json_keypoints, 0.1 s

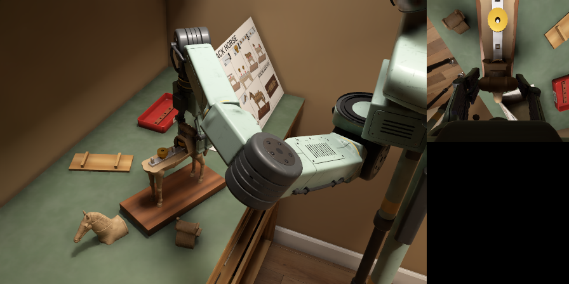R 603 55 171, 0 -1 -100, 92 -39 1, 73. Base. Camera 228 809 792, 31 -74 -60, -91 -41 2
{"arm": {"points": [601.9, 56.3, 290.7, 559.9, 73.2, 170.3, 645.1, 37.2, 171.1]}, "base": [0.0, 0.0, 0.000]}

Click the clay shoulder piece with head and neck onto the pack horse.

{"arm": {"points": [601.9, 56.2, 304.7, 559.9, 73.2, 184.3, 645.1, 37.2, 185.1]}, "base": [-0.1, 0.0, 0.000]}
